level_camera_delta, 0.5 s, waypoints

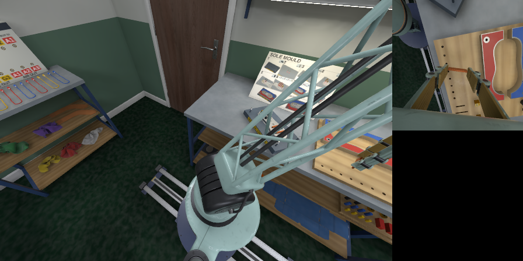R 688 490 246, 2 100 -1, 79 -1 61, 65. Base. Camera 595, 0 77 63, 100 0 0

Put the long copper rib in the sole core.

R352482624502527502490 B500500500
